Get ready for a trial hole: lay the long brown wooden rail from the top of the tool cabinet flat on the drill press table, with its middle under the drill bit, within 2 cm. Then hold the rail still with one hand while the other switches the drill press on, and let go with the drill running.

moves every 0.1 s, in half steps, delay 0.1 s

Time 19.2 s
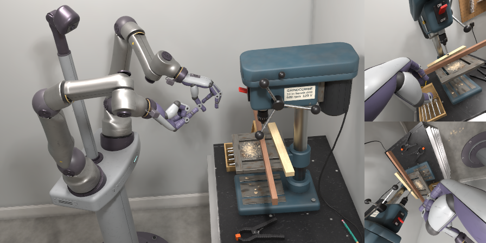C534 R486708571588495548503600504000t524548588i522551637m506537599r489531589 L500743633523595479403523498034t516470637i525419637m506419638r489466614

hold
hold
hold
hold
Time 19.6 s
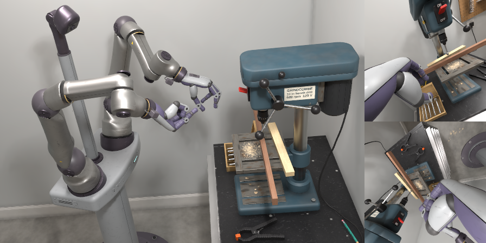C534 R486708570588496548503600504000t524548588i522551637m506537599r489531589 L500743633522595480403522498034t516470637i525419637m506419638r489466614

hold
hold
hold
hold
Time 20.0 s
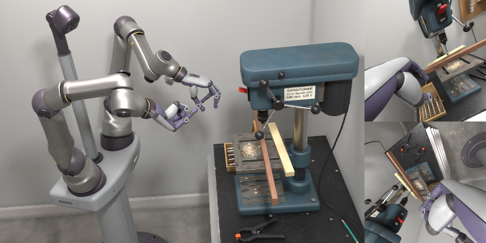C534 R486708570588496548503600504000t524548588i522551637m506537599r489531589 L500743633522595480403522498034t516470637i525419637m505419638r489466614

hold
hold
hold
hold
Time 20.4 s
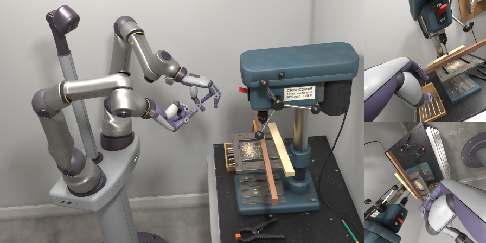C534 R486708570588496548503600504000t524548588i522551637m505537599r489531589 L500743633522595480403522498034t516470637i525419637m505419638r489466614

hold
hold
hold
hold
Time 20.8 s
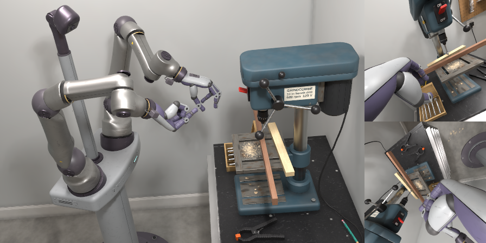C534 R486708570588496548503600504000t524548588i522551637m505537599r489531589 L500743633522595480403522498034t516470637i525419637m505419638r489466614

hold
hold
hold
hold
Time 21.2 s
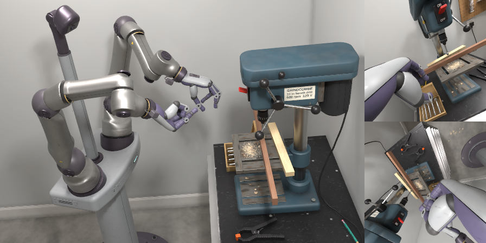C534 R486708570588496548503600504000t524548588i522551637m506537599r489531589 L500743633522595480403522498034t516470637i525419637m505419638r489466614

hold
hold
hold
hold
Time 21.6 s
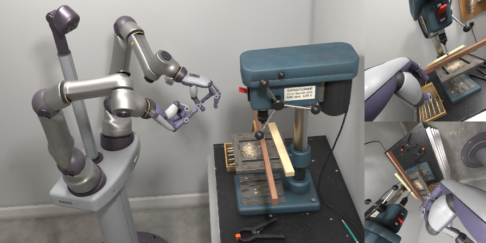C534 R486708570588496548503600504000t524548588i522551637m506537599r489531589 L500743633522595480403522498034t516470637i525419637m506419638r489466614

done
